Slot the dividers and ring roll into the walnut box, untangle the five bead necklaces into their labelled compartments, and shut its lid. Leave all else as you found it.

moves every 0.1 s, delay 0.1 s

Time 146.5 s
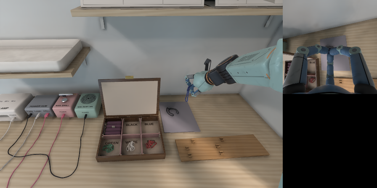C539 R560601389481574564573554458003t500487634i507504632m494505632e553519272 E492539

hold
hold
hold
hold
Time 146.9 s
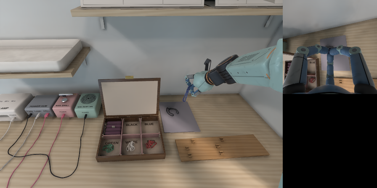C539 R560601389481574564573554458003t500487634i507504632m494505632e553519272 E492539

hold
hold
hold
hold
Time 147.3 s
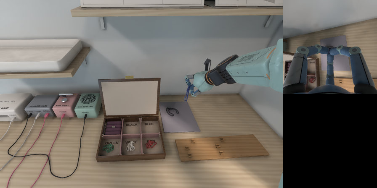C539 R560601389481574564573554458003t500487634i507504632m494505632e553519272 E492539

hold
R492501494500498500500
R483503487500496501500
R474504480500494502500
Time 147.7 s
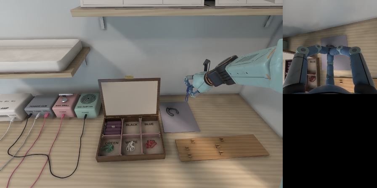C540 R557602387480574564574555460003t500487634i507504632m494505632e552519271 E492540

R468505476500493503500
R465505473499492503500
R464505473499492503500
R463506474500491503500
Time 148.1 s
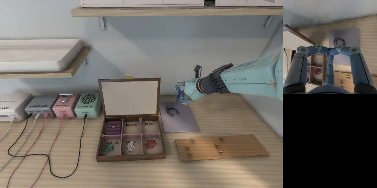C539 R543604376470573561575557468003t500487634i507504632m493505632e550516264 E492539

R461506475500491503500
R458506480499491503500
R456506487499491503500
R456507493499492502500
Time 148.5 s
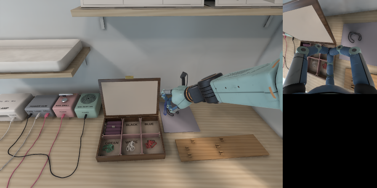C539 R525606366460572557577560477003t500487634i507504631m493505632e548514259 E492539

R458510497499492501500
R468521500497493496500
R481532502496494490500
R491538502495495487500
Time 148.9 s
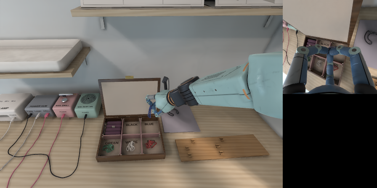C539 R509614365457576550581557484003t500487634i507504631m493505632e546515263 E492539

R497539502495496485500
R499539502495496485500
R499539502494496485500
R499538502495497486500
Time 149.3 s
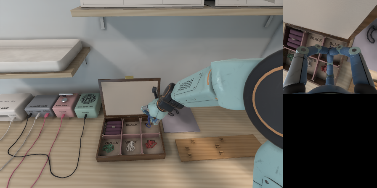C539 R508631366472587541592536486003t500487634i507504631m493505632e542521274 E492539

R498533502496497487500
R499525501497498490500
R500518501498499493500
R500512501498499495500
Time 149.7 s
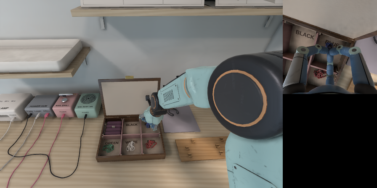C539 R508645366486593534597519488003t500487634i507504632m493505632e537527284 E492540

R500508501498499497500
R500504500t500505495i497498497m504497497
Rt500501497i503502499m498501499
Rt500497498i507504501m493503501
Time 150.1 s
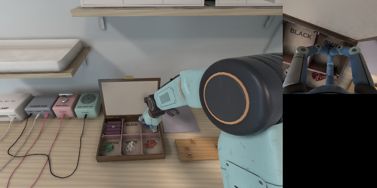C539 R508648367489594532598515488004t500487634i507504631m493505632e535529287 E492540

Rm493503501
Rt500497500i505503502m494503501
Rt500499500m497501500
Rm499500500
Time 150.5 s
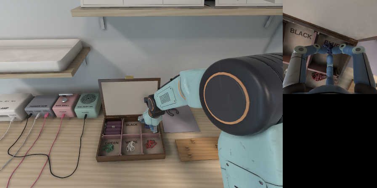C539 R508648367489594532598515488015t500484632i513508632m486508632e535529287 E492540

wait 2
R501491500501500497500
R504482500501501494500t500494500i505503500m495503500
R515477498501502491500t500492500i507504500m493504500
R527476498501502488500t500493500
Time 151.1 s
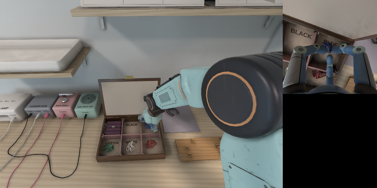C539 R509644366494594533599511488018t500483632i515509633m485508632e535528285 E492540

R538483498501502487500
R546491497501502487500
R549495497501502488500
R548495501501502489500
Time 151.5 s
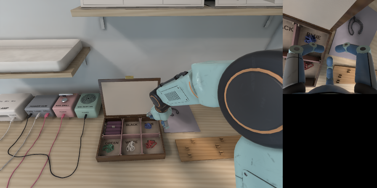C539 R525636365511593535599494485032t500476632i521512633m479512632e538524280 E492539

R546496510498502492500
R542497521494502496500
R533499533490501501500
R524500542488500506500
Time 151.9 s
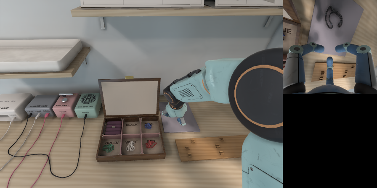C539 R545634370522592531597482483032t500476632i521512633m479512632e542525282 E492539

R516501546488500509500
R512502544488500510500
R508505533489500509500
R505507521491500508500
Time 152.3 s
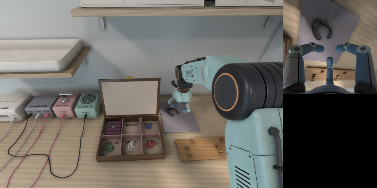C539 R553635388511599513599491486032t500476632i521512633m479512632e547540300 E492539

R503507511494500506500
R502506504496500504500
R500504501497500502500
R500503500498500501500
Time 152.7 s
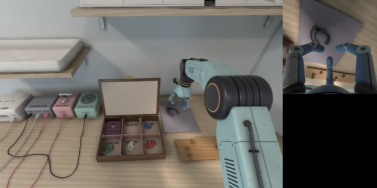C539 R554638393501600502599499486032t500476632i521512633m479512632e551551309 E492540

R500502500
hold
hold
hold
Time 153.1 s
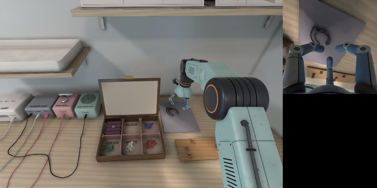C539 R554639393500600500599500486032t500476632i521512633m479512632e551553310 E492539

hold
R500508500
R500518500
R500525499
R500526499
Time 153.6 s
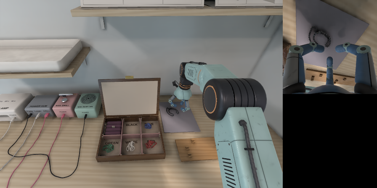C539 R554644393500600500599500486032t500476632i521512633m479512632e551554311 E492539

R500521499
R500516499
R500510500
R500506500
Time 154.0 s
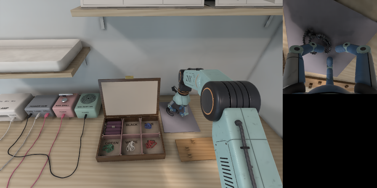C539 R554652393500600500599500486032t500476632i521512633m479512632e551557313 E492540

R500503500
hold
hold
Rt500506500i495497500m504498500
hold
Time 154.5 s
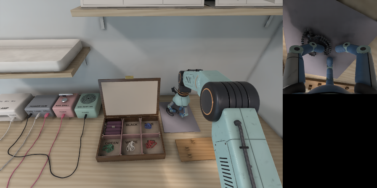C539 R554654393500600500599500486032t500476632i521512633m479512632e551558313 E492539

Rm504498500
Rt500503500i495497500m504498500
Rt500503500i495497500m504498500
Rt500503500i495497500m504498500
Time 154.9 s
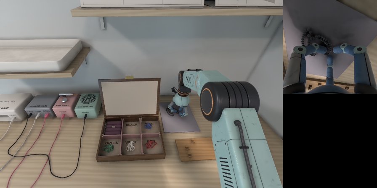C539 R554653393500600500599500486020t500482632i515508633m484509632e551558313 E492539

Rt500504500i495497499m504498500
Rt500504500i495497499m504498500
Rt500504500i495497500m504497500
Rt500504500m504497500
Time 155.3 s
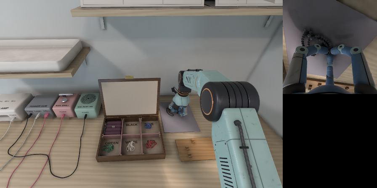C539 R554653393500600500599500486010t500486633i510506633m488507633e551558313 E492539

Rt500505500i495497500m504497500
Rt500501499i499499499m505497500
Rm506497499
Rt500503498i496498497m503498498
Rt500506497i493496496m505497496
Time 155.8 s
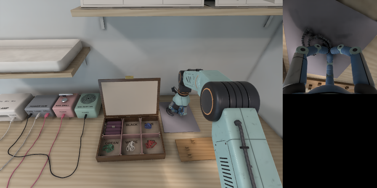C539 R554653393500600500599500486007t500486634i510505634m491505634e551558313 E492539

Rt500508496i491495494m507496494
Rt500508495i490494493m509495493
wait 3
R500492500501500501500
R500481500502500501500
R499470499507500502500
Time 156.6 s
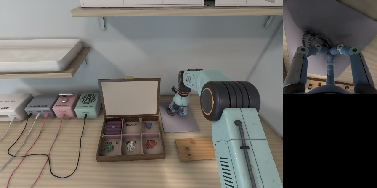C539 R554652393500600500599500486006t500487634i509505634m492506633e551557312 E492539

R498464498512500504500
R498460497515500506500
R499460497516500506500
R498461497517500506500
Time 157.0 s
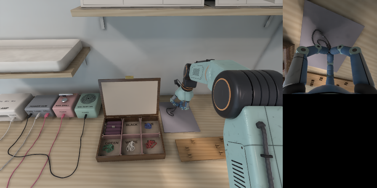C539 R553637393494598516599508487006t500487634i509505634m493506633e552543303 E492539

R498461497517500506500
R498461497516500506500
R498461498516500506500
R498464498515500506500
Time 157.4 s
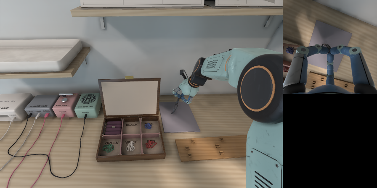C539 R552620392486590541598520491005t500487634i509505634m493506633e552529288 E492539

R498468498514500506500
R498475499511500504500
R499483499507500502500
R499488499505500502500
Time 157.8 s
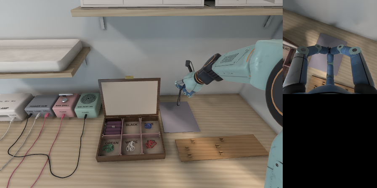C539 R551605392479579558596529495005t500487634i509505634m493505633e552522277 E492539

R500492499504500502500
R500495500
hold
hold
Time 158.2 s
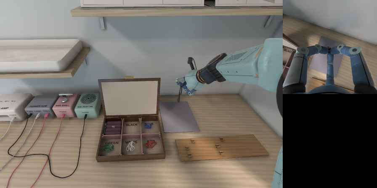C539 R551601392478574563595531497005t500487634i509505634m493505633e551520274 E492539

hold
hold
hold
hold
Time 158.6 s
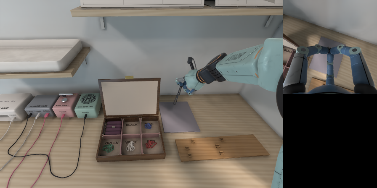C539 R551601392478574563595531497005t500487634i509505634m493505633e551520274 E492539

hold
hold
hold
hold
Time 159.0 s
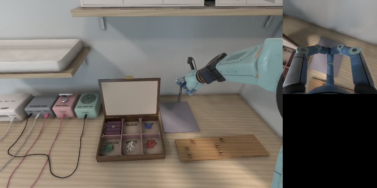C539 R551601392478574563595531497005t500487634i509505634m493505633e551520274 E492539

hold
hold
hold
hold
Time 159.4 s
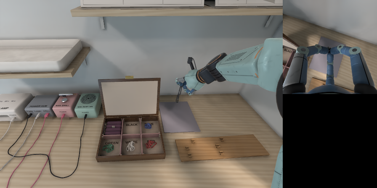C539 R551601392478574563595531497005t500487634i509505634m493505633e551520274 E492539

hold
hold
hold
hold
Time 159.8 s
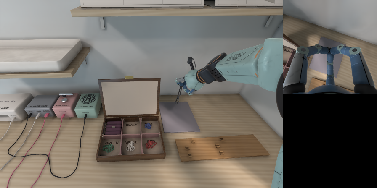C539 R551601392478574563595531497005t500487634i509505634m493505633e551520274 E492539

hold
hold
hold
hold
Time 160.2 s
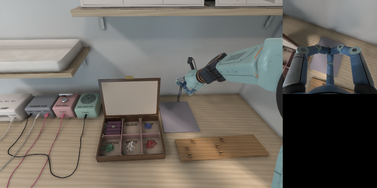C539 R551601392478574563595531497005t500487634i509505634m493505633e551520274 E492539

hold
hold
hold
hold
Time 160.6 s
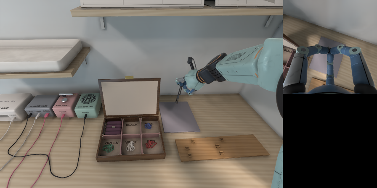C539 R551601392478574563595531497005t500487634i509505634m493505633e551520274 E492539

hold
hold
hold
hold
